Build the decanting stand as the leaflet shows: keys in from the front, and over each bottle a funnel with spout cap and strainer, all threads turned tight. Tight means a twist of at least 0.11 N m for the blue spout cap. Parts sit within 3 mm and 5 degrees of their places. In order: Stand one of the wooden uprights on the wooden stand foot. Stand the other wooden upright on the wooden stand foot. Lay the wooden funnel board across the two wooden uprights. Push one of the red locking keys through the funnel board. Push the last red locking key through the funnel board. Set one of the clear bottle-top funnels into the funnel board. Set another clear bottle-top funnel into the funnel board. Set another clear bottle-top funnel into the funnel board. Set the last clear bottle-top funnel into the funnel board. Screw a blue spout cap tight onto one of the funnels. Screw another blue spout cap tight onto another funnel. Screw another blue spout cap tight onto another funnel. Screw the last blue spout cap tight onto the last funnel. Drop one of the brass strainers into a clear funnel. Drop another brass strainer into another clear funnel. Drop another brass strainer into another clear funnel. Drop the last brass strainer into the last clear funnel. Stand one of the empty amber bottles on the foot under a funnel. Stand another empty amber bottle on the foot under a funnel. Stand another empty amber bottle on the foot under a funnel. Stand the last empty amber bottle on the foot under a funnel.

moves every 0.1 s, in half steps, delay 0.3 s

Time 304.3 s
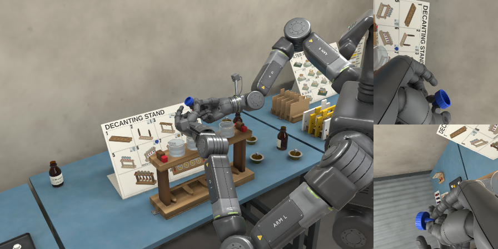C527 R501626537436459435427558536000t516540624i516557625m507545563r490543556l478542551e598585593 L496624533511456589575445464031t515485624i515422625m506456574r490460566l479461560e527676419

hold
Lt500497500i500503500
Rt501509497 Lt500495500i500505500
Lt500495500
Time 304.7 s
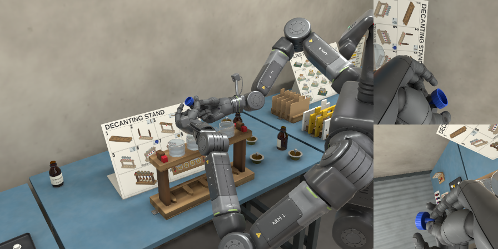C527 R501626537436459435427558536000t516540624i516557625m507545563r490543556l478542551e598585593 L496623534510456589575445464031t515485624i515422625m506456574r490460566l479461560e527676422

Lt500496500i500505500
Lt500496500i500505500
Lt500496500
Lt500496500i500505500
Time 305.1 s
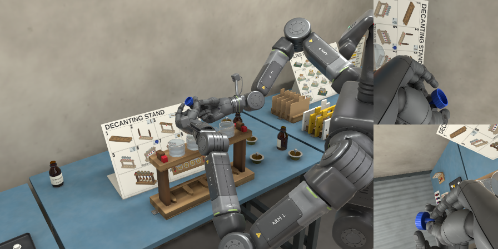C527 R501626537436459435427558536000t516540624i516557625m507545563r490543556l478542551e598585593 L496623534510456589575445464024t515480624i515426625m506456574r490460566l479461560e527676422

Lt500496500i500505500
Lt500496500i500505500
Lt500499500i500501500
Lt500492498i501507498m500500499r500500499l500500499
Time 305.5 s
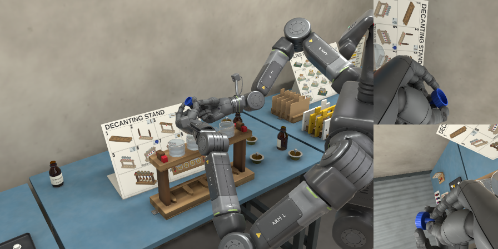C527 R501626537436459435427558536000t516540624i516557625m507545563r490543556l478542551e598585593 L496623534510456589575445464017t515476624i515432625m506456574r490460566l479461560e527676422

Lt501485496i502514496m500500497r500500497l500500497
Lt502479494i503519494l501500497
Lm500500497r500500497
Li502519493m500500497r500500497l501499497
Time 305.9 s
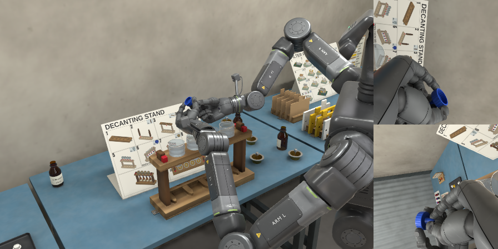C527 R501626537436459435427558536000t516540624i516557625m507545563r490543556l478542551e598585593 L496623534510456589575445464015t515475624i516434625m506456573r490460566l479461559e527676421

Lm500500497
Li502519494m500500497r500500497l500500498
Rt500507498i502492497 Lm500500497r500500497l500500498
Rt500502499i501497499
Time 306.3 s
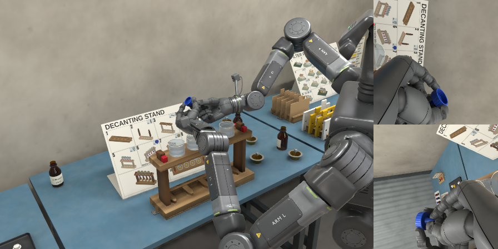C527 R501626537436459435427558536000t516540624i516557625m507545563r490543556l478542551e598585593 L496623534510456589575445464014t515474624i515435625m506456569r490460562l479461556e527676421

Rt500499500i500501500 Lm500500497r500499497l500499498
Rt500499500i499501500
Rt500498500i499502500
Rt500498500i499502500 Lt501480494m500499498r499499499l500499499
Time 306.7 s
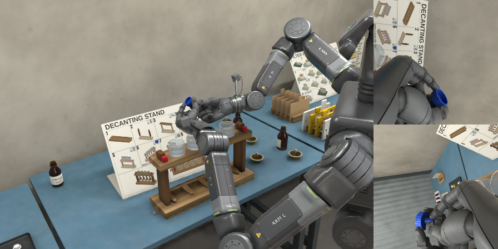C527 R501626537436459435427558536000t516539624i516558625m507545563r490543556l478542551e598585593 L496623534510456589575445464014t516474624i515435625m507456566r491460559l479460553e527676421

Rt500493500i499506500m500500502r500499501l500499501
Rt500493500m500499505r500499502
Ri500503500m500499504r500498506l500499504 Lr500498499l500499499
Rm499499507r500499504l501498506
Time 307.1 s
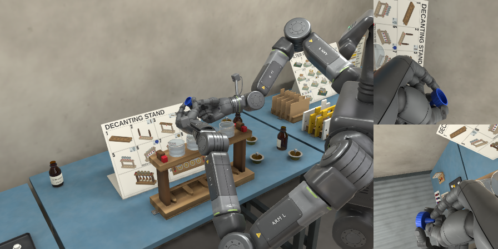C527 R501626537436459435427558536001t515536624i516560625m507545563r490543556l478542551e598585593 L496623534510456589575445464014t515474624i515434625m507456563r490459557l479459552e527676421

R504500500r500499507
R514506511t500499500m500500505l500500503e516518519
R525510523r500499504l500500502e533534535
R534506537m500500502e555540546
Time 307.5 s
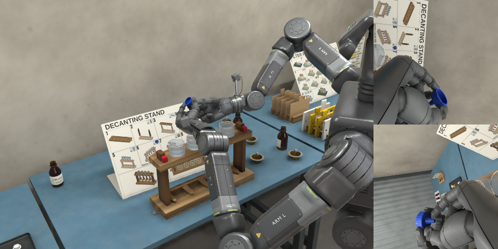C527 R501626537436459435427558536009t515530624i515565625m506543570r490541561l478540556e598585593 L496623534510456589575445464014t515474624i515434625m507455563r490457556l478458551e527676421

R537494542e565538545
R530484537l501500501e564532539
R519478524m500501501e552522528
R510484511e530514514
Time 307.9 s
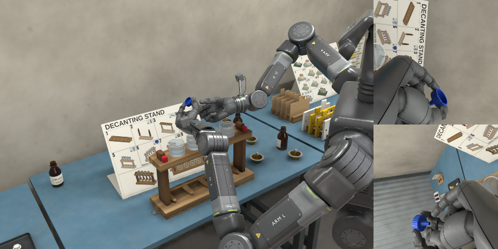C527 R506628542436459435427558536009t515530624i516564625m506543574r490540566l478540558e604591599 L496623534510456589575445464014t515474624i515434625m507455563r490457556l478458551e527676421

R504492503
Rl500499500
hold
B500501500
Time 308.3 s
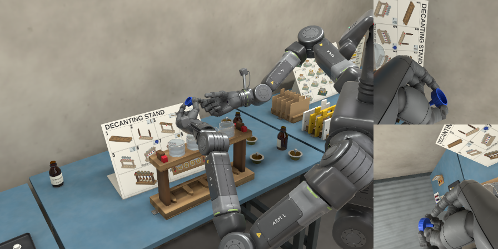C527 R509625547436459435427558536009t515530624i516564625m506544575r490540566l479540559e615596605 L496623534510456589575445464014t515474624i515434625m507455563r490457556l478458551e527676422

B505508500
B512518501
R495500494 B517526501
B516524501
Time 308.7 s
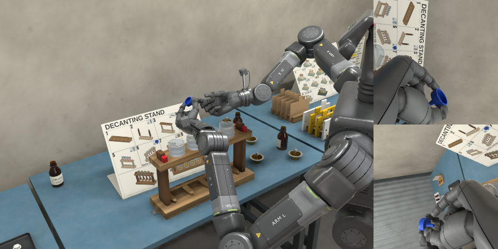C527 R509625547436459435427558536010t515530624i516564625m506544575r490540566l479539559e615596605 L496623534510456589575445464014t515474624i515434625m507455563r490457556l478458551e527676421

B509514501
hold
hold
hold
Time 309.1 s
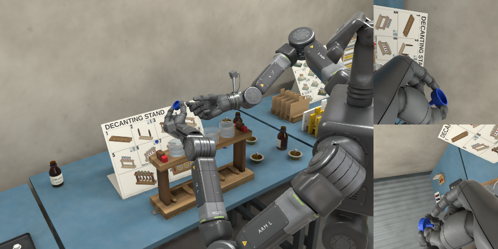C527 R497625540436460435427558536010t515530624i516564625m506544575r490540566l479539559e605596600 L484624527510456589575444464014t515474624i515434625m507455563r490457556l478458551e518676415

hold
hold
hold
hold
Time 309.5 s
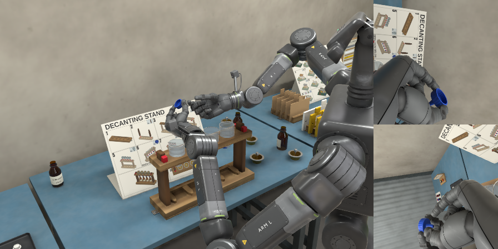C527 R501624542436458435426557536010t515530624i516564625m506544575r490540566l479539559e605596600 L488622529511456589575445464014t515474624i515434625m507455563r490457556l478458551e518676416

hold
hold
hold
R501502502515496495500t500494500i500506500e513502504 L504514496496496502500
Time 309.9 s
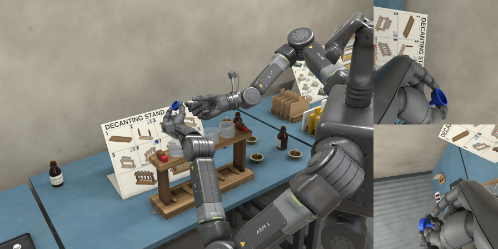C527 R498625541436459435427558536010t515530624i516564625m506544575r490540566l479539559e604596599 L486623527510456589575444464014t515474624i515434625m507455563r490457556l478458551e517676415

R499506503529492490500t500488500i500511500e523500506 L509532491492492506500e530530505
R501506506537488488500t500484500i500516500e527494505 L517550489488486508500e549548509
R504506504538488488500t500482500i500517500e520484499 L521560488487484509500e556550505
R503504505537490488500t500485500i500514500 L522568487485482510500e557546498
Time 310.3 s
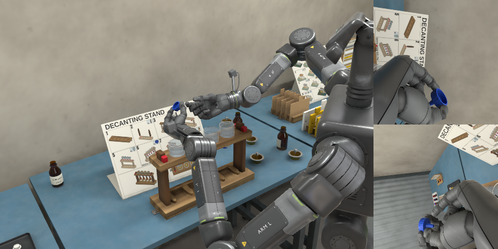C527 R499626541436465432427557538014t515527624i516567625m506544575r490540566l479539559e605596600 L486625527509458590576445467014t515474624i515434625m507455563r490457556l478458551e518677415

R501506502536490487500 L521572488484480513500e558544496
R498506501538488486500 L522576487482478513500
R499506503538488488500 L521576485482478513500
R501506502537490488500 L524576486481480512500
